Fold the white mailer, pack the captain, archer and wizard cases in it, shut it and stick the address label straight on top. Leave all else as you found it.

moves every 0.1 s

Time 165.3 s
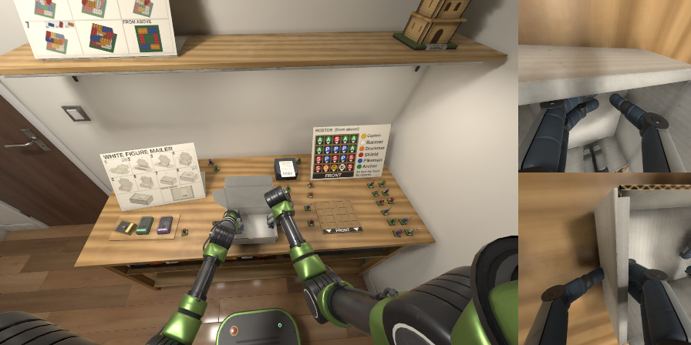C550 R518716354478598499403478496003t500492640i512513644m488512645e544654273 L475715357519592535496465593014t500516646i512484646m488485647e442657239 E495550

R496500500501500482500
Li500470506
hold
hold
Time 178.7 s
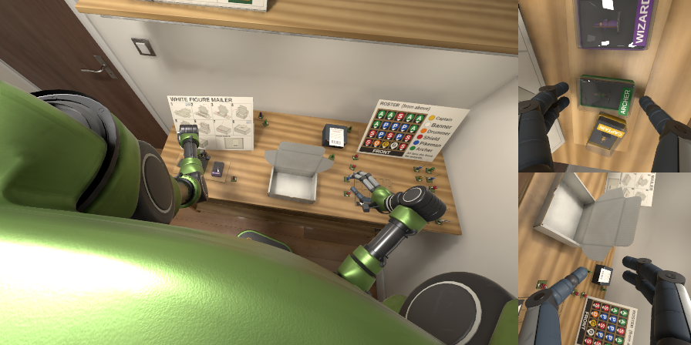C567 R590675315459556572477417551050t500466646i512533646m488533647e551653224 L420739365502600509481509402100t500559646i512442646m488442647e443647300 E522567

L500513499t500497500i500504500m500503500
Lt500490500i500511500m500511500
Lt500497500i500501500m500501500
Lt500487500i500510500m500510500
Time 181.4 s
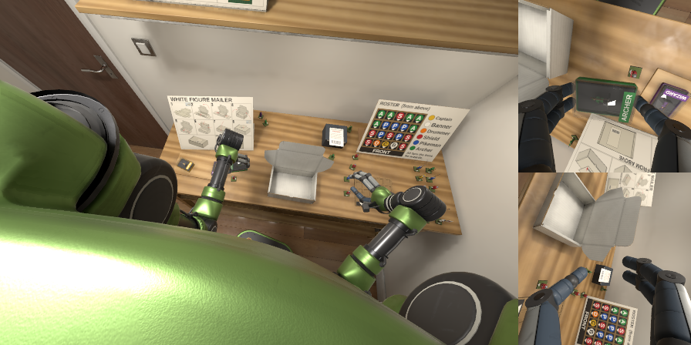C567 R590675315459556572477417551050t500466646i512533646m488533647e551653225 L476714352530595502405530503079t500548645i512452647m488452647e451653268 E522567

L575500483504552501500
L576499483504552501500
L576499482504552502500
L576499482505552503500
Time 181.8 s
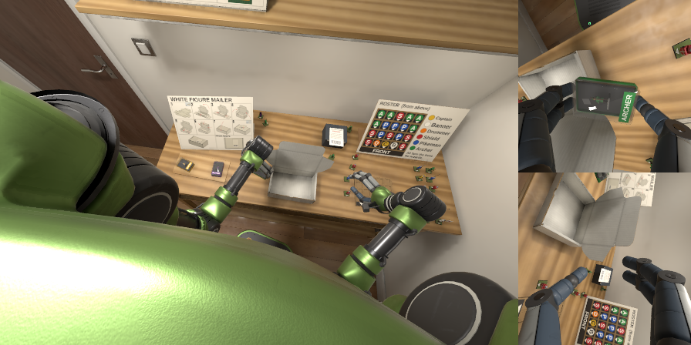C567 R590675315459556572477417551050t500466646i512533646m488533647e551653225 L503714345524596488426526562079t500548645i512452647m488452647e453653271 E522567

L576499482506552504500
L577499482507552504500
L577499481507552505500
L577501481508548505500
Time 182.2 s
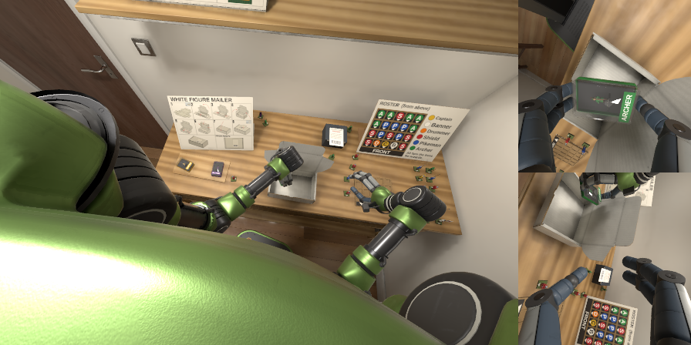C567 R590675315459556572477417551050t500466646i512533646m488533647e551653225 L530714339508599485478516596079t500548645i512452647m488452647e462652277 E522567

L576503481508541504500
L566509483506529502500
L549516487503516500500
L529517492
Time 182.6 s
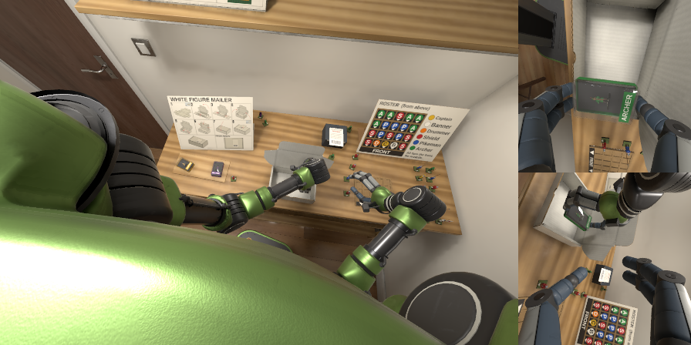C567 R590675315459556572477417551050t500466646i512533646m488533647e550653225 L554717333498600491517509598079t500548645i512452647m488452647e475649282 E522567

hold
L503503499
hold
hold
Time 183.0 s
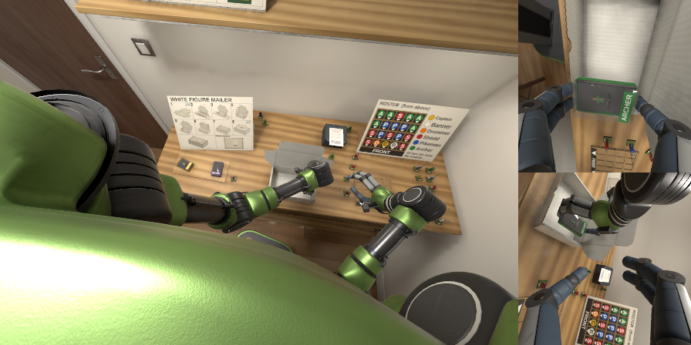C567 R590675315459556572477417551050t500466646i512533646m488533647e550653224 L557720332498600491519509598079t500548645i512452647m488452647e478648282 E522567

hold
L499512500
L499526501500499500500
L498539501
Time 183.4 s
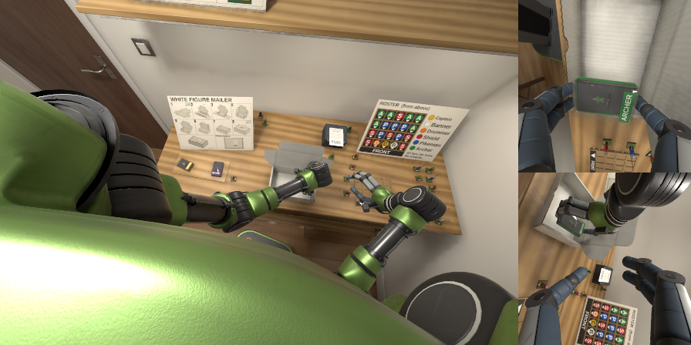C567 R590675315459556572477417551050t500466646i512533646m488533647e551653225 L557722332499600491518509598079t500548645i512452647m488452647e479648283 E522567

L499544501
L499539500
L499531499
L499521499
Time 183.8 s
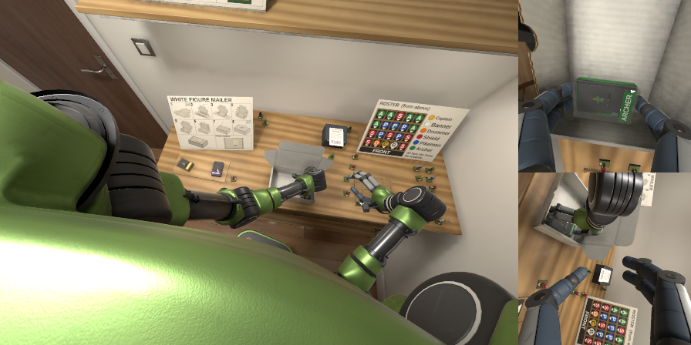C567 R590675315459556572477417551050t500466646i512533646m488533647e550653224 L557738333498600491518509598079t500548645i512452647m488452647e484645286 E522567

L498514499t500482499i500516499m500515499
L499507499t500494500i500505500m500505500
Lt500501500i500499500m500499500
Lt500502500i500498500m500498500
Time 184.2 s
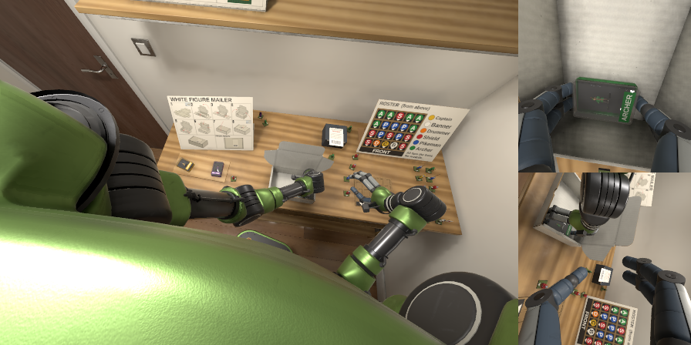C567 R590675315459556572477417551050t500466646i512533646m488533647e550653225 L557742333499600491518509598081t500549645i512451646m488451646e486644287 E522567

Lt500503500i500497500m500497500
Lt500504500i500496500m500496500
Lt500506500i500495500m500495500
Lt500504500i500497500m500497500
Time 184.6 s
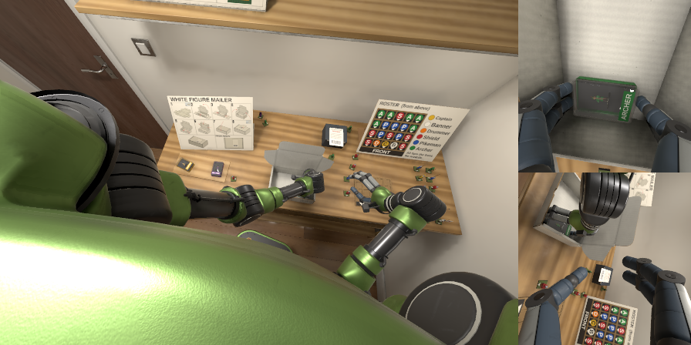C567 R590675315459556572477417551050t500466646i512533646m488533647e550653225 L557742333499600491518509598089t500554645i512447647m488447647e486644287 E522567

hold
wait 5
L499498500
L499492500
L498483500
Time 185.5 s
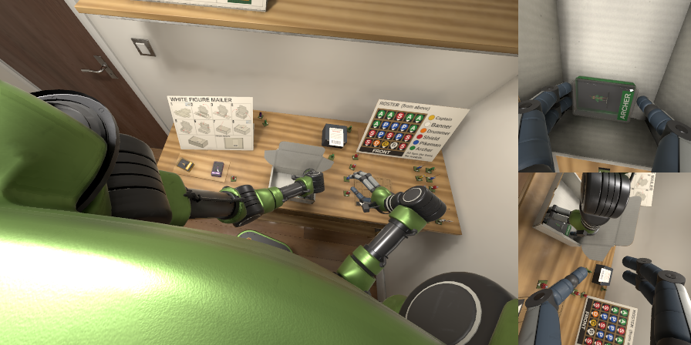C567 R590675315459556572477417551050t500466646i512533646m488533647e550653225 L557742333499600491518509598093t500556645i512446647m488446647e486645286 E522567

L498471499
L498462499
L499455499
L497453500500499500500t500503500i500496500m500496500
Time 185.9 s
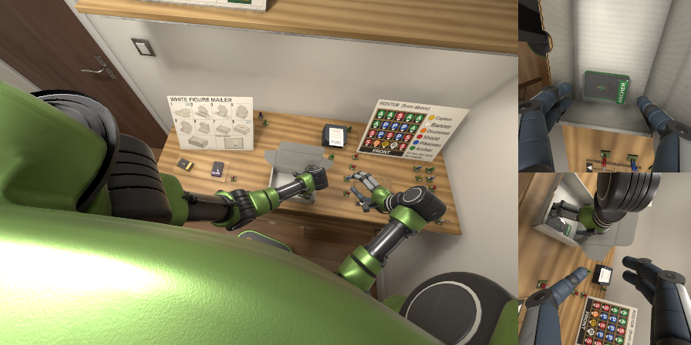C567 R590675315459556572477417551050t500466646i512533646m488533647e551653225 L557729333499600492518508598093t500556645i512446647m488446647e480647284 E522567

L487456502498495499500t500504500
L474462505496488497500
L455475509493473492500i500498500
L440486512490458488500
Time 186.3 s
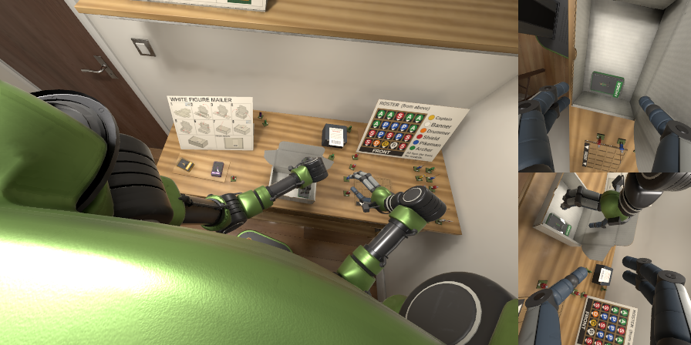C567 R590675315459556572477417551050t500466646i512533646m488533647e550653225 L549715334505599488503512599100t500559645i512442647m488442647e471650281 E522567

L431496514488448485500
L429500514488444484500
L429502513490443485500
L430502512491442486500
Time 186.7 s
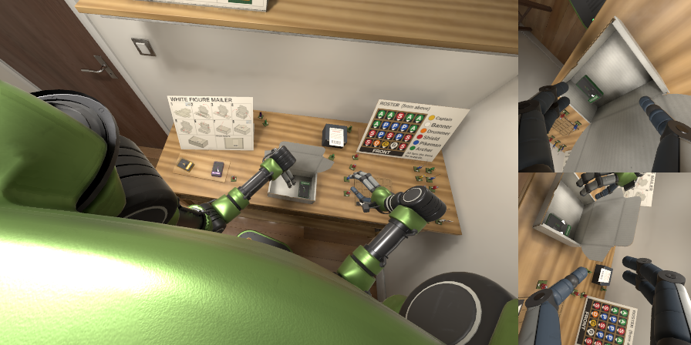C567 R590675315459556572477417551050t500466646i512533646m488533647e551653224 L529714339531594485452529583100t500559645i512442647m488442647e455653272 E522567

L431501511492442488500
L431502511492442488500
L431502511493442489500
L432502511493442490500
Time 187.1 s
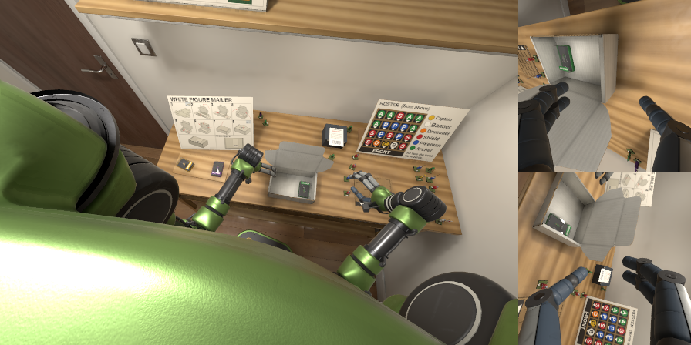C567 R590675315459556572477417551050t500466646i512533646m488533647e551653225 L501715345551586510415548519100t500559645i512442647m488442647e447652260 E522567

L432501511493442491500
L433501511493441492500
L433502512493441493500
L434501512493441494500
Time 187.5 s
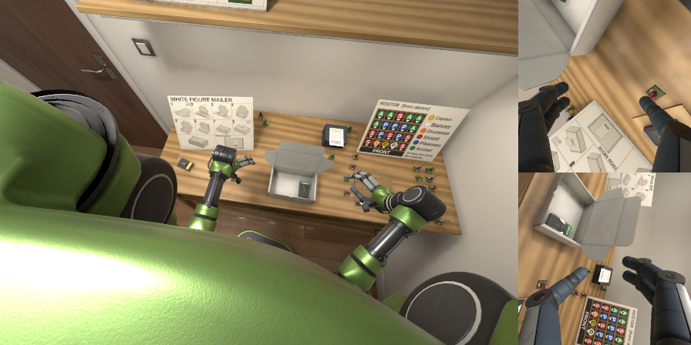C567 R590675316459556572477417551050t500466646i512533646m488533647e551653225 L476715350542582538431556454100t500559645i512442647m488442647e449651253 E522567

L433501513492441495500
L433501513491441495500
L433501514490441495500
L432501515490442496500
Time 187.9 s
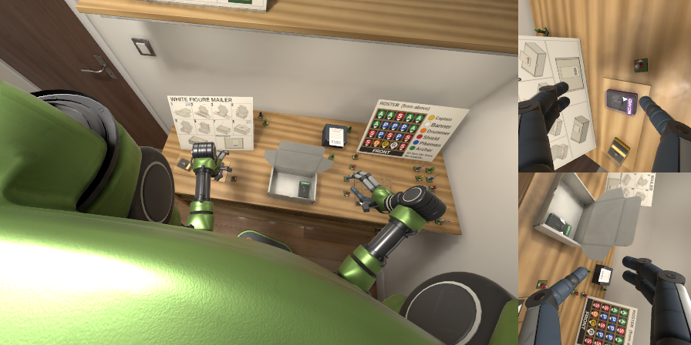C567 R590675316459556572477417551050t500466646i512533646m488533647e551653225 L451716356514585550486552416100t500559645i512442647m488442647e453652257 E522567

L432501515488442496500
L431500515487442496500
L430500516486442496500
L429501516486444496500
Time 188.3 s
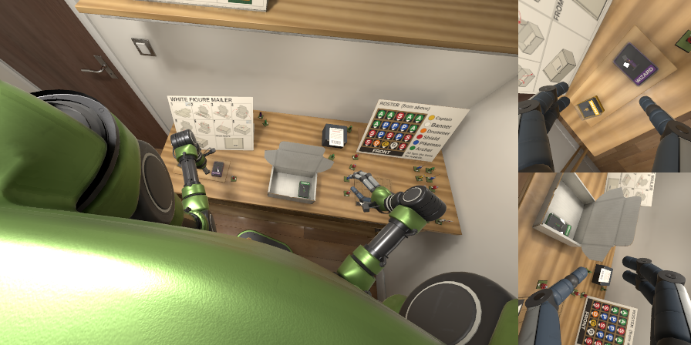C567 R590675316459556572477417551050t500466646i512533646m488533647e551653225 L426716361486592536551537423100t500559645i512442647m488442647e451653273 E522567

L428505516487451496500
L431512515489461496500
L448520511493477498500
L468525506
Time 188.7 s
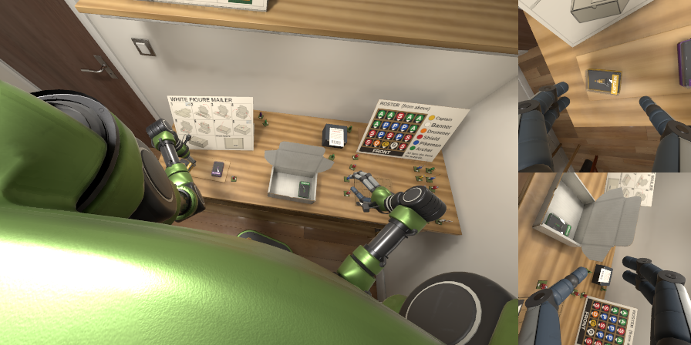C567 R590675315459556572477417551050t500466646i512533646m488533647e551653224 L402721366479597512585525454100t500559645i512442647m488442647e439649292 E522567

L487519501
L496509499
hold
hold
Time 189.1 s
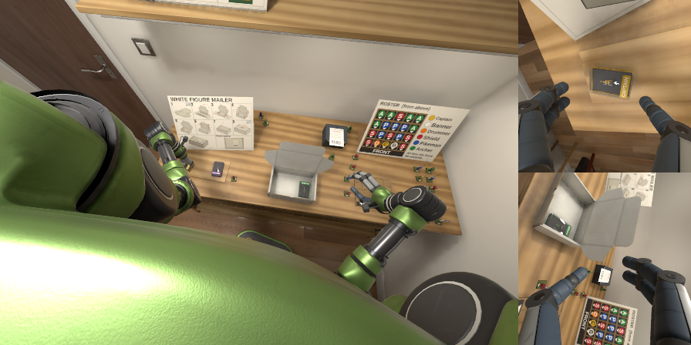C567 R590675315459556572477417551050t500466646i512533646m488533647e551653224 L398726367478597511586525455100t500559645i512442647m488442647e437648296 E522567

L501499499500500500500
L500501499
L499506501499499497500
L499514502498499494500
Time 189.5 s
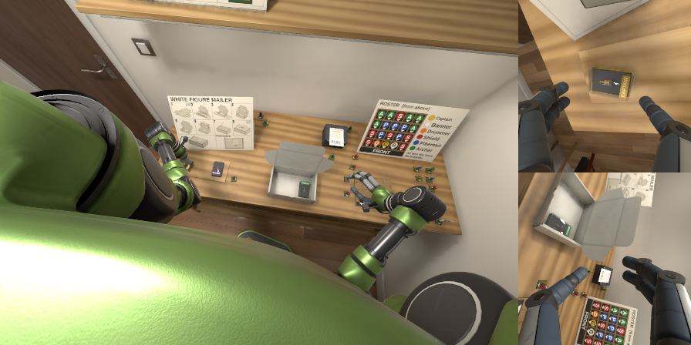C567 R590675315459556572477417551050t500466646i512533646m488533647e551653224 L398727367479597511586524455100t500559645i512442647m488442647e437647296 E522567

L498521503497499493500
L498525503496499492500
L498523502496499492500
L499518500496499493500t500496500i500504500m500504500
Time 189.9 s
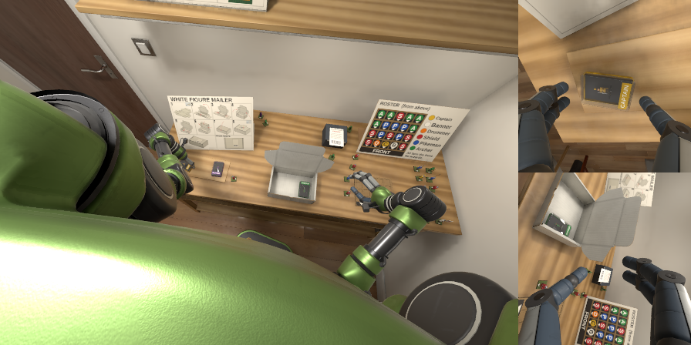C567 R590675315459556572477417551050t500466646i512533646m488533647e551653224 L398735368488599506589513456100t500559645i512442647m488442647e430643306 E522567

L500516499498500495500t500495501i500503501
L501515498t500485501i500510501m500510501
L501510498t500493500i500506500m500506500
Li500510500
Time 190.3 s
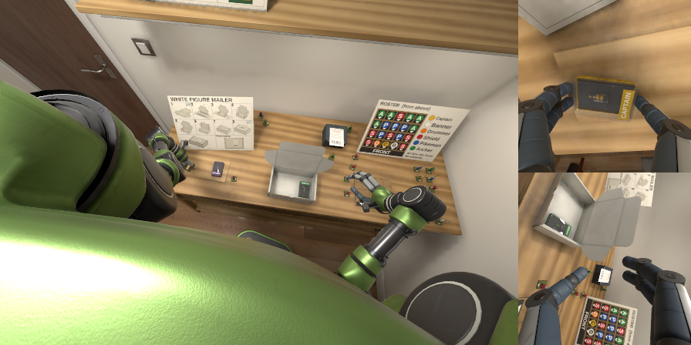C567 R590675315459556572477417551050t500466646i512533646m488533647e551653224 L398741368493600504589508456083t500549646i512449647m488449647e425638312 E522567

Lt500500499i500499500m500501500
Lt500485499i500507500m500510500
Lt500472496i500516499m500519499
Lt500466494i500524498m500526498
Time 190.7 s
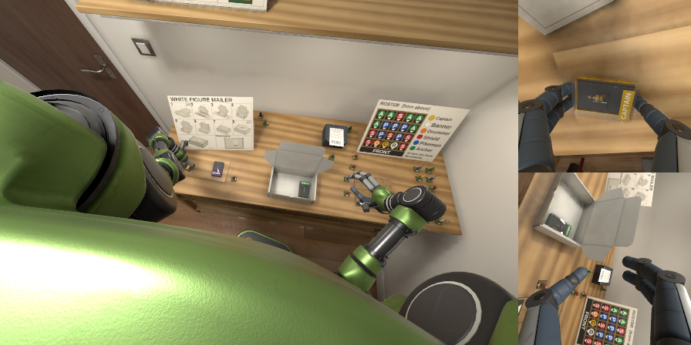C567 R590675315459556572477417551050t500466646i512533646m488533647e551653224 L398741368492600504589508456080t500547645i512450647m488450647e425638312 E522567

Li500525498
Lt500468494i500528497m500529497
Lt500470495i500526498m500528497
L501498499t500471495i500525497m500527497
L501493499t500472496i500524498m500526498
L501487499500500501500i500523498m500525498
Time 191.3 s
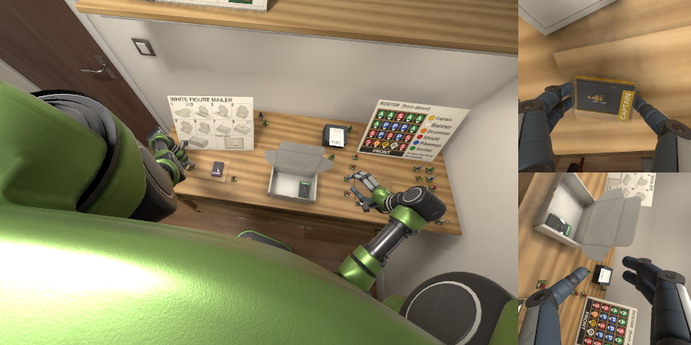C567 R590675315459556572477417551050t500466646i512533646m488533647e551653224 L398740368492600504589508456079t500546645i512450647m488450647e426638311 E522567

L500477499502500505500t500473496i500522498m500524498
L502469498504500508500t500474496
L504459497504501507500i500521498m500523498
L509453496505505505500t500475497i500521499
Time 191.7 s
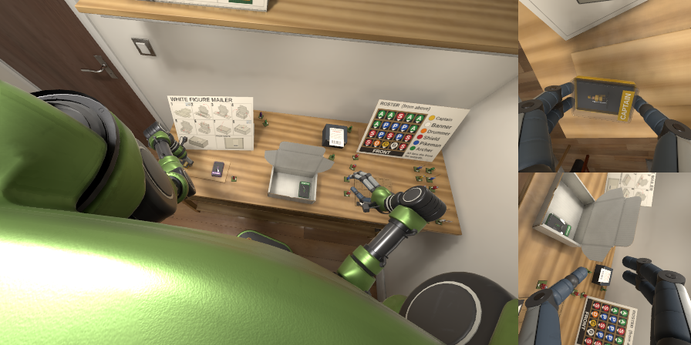C567 R590675315459556572477417551050t500466646i512533646m488533647e551653224 L398729368485599508588517455079t500546645i512450647m488450647e433645302 E522567

L521453493510519505500
L534458489515534506500
L547470485516546505500
L555482484515552504500t500476497i500520499m500522498
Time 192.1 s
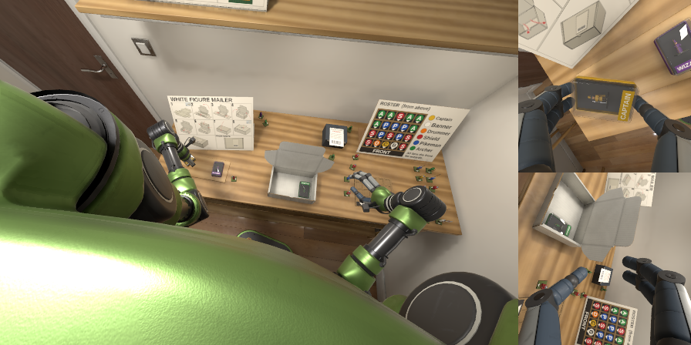C567 R590675315459556572477417551050t500466646i512533646m488533647e551653224 L411715365487594531561532427079t500546645i512450647m488450647e444651285 E522567

L558493483514555503500
L559498484513555503500m500521498
L558500484513555503500
L557500485513555504500
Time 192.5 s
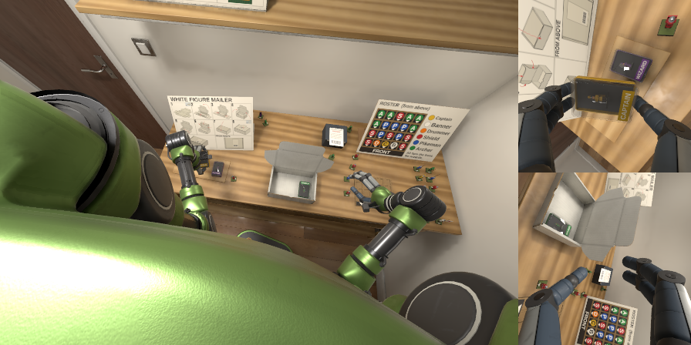C567 R590675315459556572477417551050t500466646i512533646m488533647e551653225 L433714360512587547501547412079t500546645i512450647m488450646e452653269 E522567

L556500485512555504500
L556499486511555504500
L557499487510555504500t500477498i500519499
L557500487509556505500
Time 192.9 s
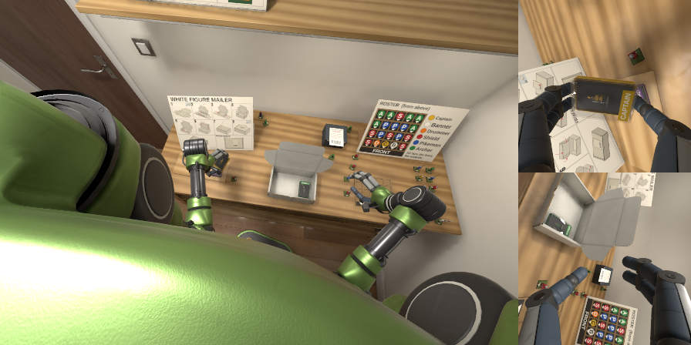C567 R590675316459556572477417551050t500466646i512533646m488533647e551653225 L454714356539583541444556439079t500547645i512450647m488450646e454652259 E522567

L557500487509556505500
L556500487509556506500
L556499488509555507500
L557498488508555508500
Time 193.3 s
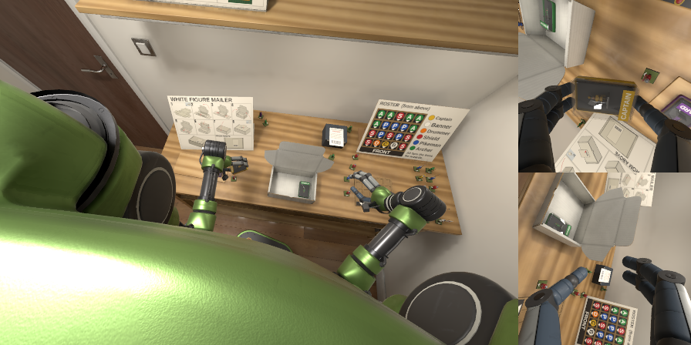C567 R590675316459556572477417551050t500466646i512533646m488533647e551653225 L475714351552584516415553497079t500547645i512450647m488451646e451652256 E522567

L558498488508554509500
L558498488508554509500
L559499488509554510500
L559499487509554511500
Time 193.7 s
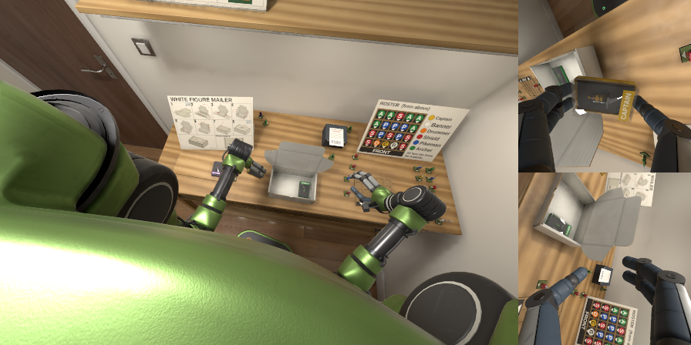C567 R590675316459556572477417551050t500466646i512533646m488533647e551653225 L496714346543590491429540558079t500547645i512450647m488451646e448652261 E522567

L559498487510554512500
L559498487510553513500
L560498487512553514500
L561499486512551514500
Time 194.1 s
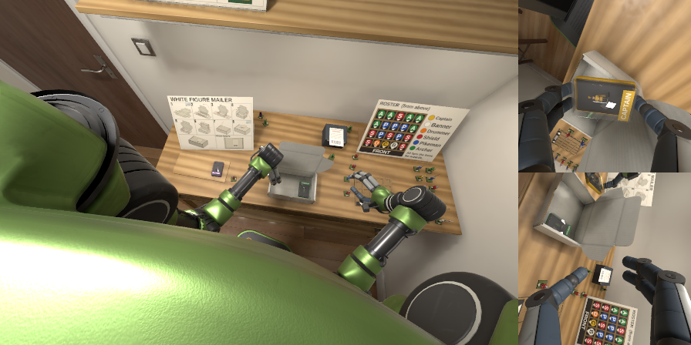C567 R590675315459556572477417551050t500466646i512533646m488533647e551653225 L517714341516597483478520595079t500547645i512450647m488451646e452653270 E522567

L563502484512545513500
L563505484510537510500
L552512487506523506500
L535517491503510502500
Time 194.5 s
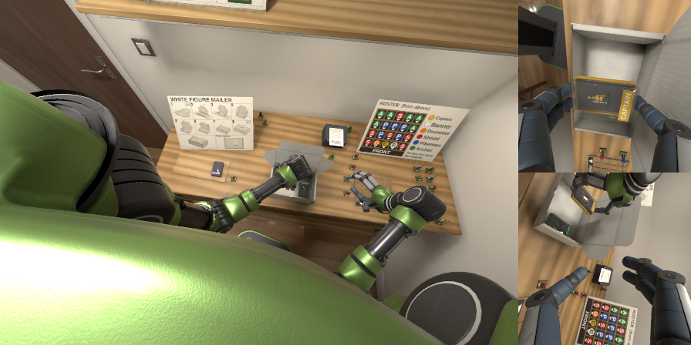C567 R590675315459556572477417551050t500466646i512533646m488533647e550653225 L538717336498600491517509598079t500547645i512450647m488451646e462652277 E522567

L517515495
hold
L500501499
hold
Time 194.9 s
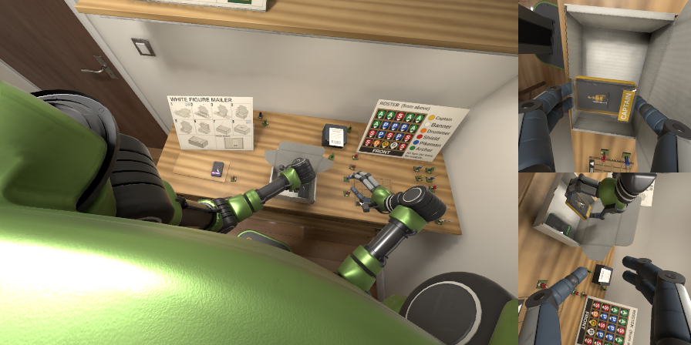C567 R590675315459556572477417551050t500466646i512533646m488533647e551653225 L541720335498600492518509598079t500547645i512450647m488451646e466651278 E522567

hold
L499512499
L499526499
L499539499500501500500
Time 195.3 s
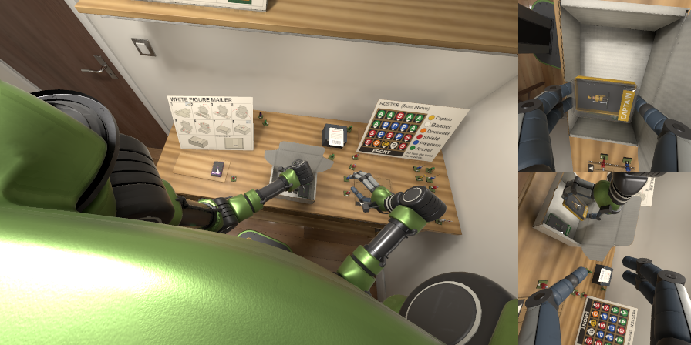C567 R590675315459556572477417551050t500466646i512533646m488533647e551653225 L541726335498600491517509598079t500547645i512450647m488451646e466651279 E522567

L499543499
L499539499
L498531499
L499521500
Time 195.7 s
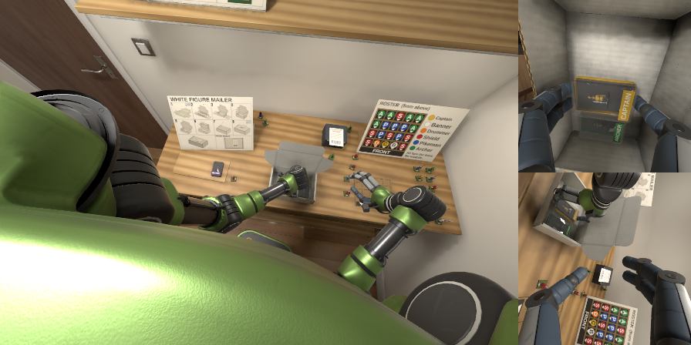C567 R590675315459556572477417551050t500466646i512533646m488533647e551653225 L541739335498600491518509598079t500547645i512450647m488451646e470650281 E522567

L499515499t500481499i500514500m500515500
Lt500494500i500505500m500505500
Lt500501500i500499500m500499500
L499500500t500502500i500498500m500498500
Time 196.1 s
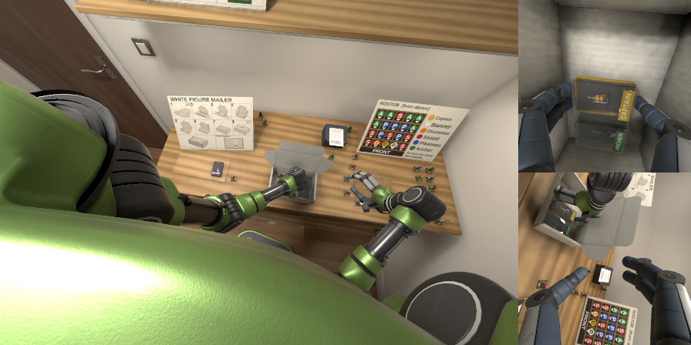C567 R590675315459556572477417551050t500466646i512533646m488533647e551653225 L541742335498600491518509598082t500549645i512449647m488449646e471650282 E522567

Lt500503500i500497500m500497500
Lt500504500i500496500m500496500
Lt500508500i500494500m500494500
Lt500506500i500495500m500494500
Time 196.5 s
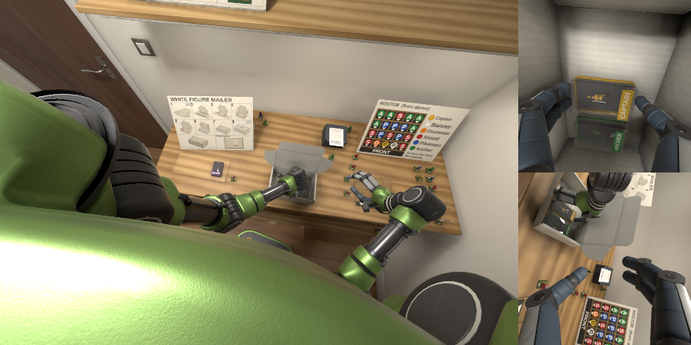C567 R590675315459556572477417551050t500466646i512533646m488533647e551653225 L541743335498600492518509598092t500554645i512445647m488445647e471650282 E522567

L499499499t500503500i500497500m500496500
hold
Li500498500
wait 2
Lt500501500i500498499
L499498499
L499491499
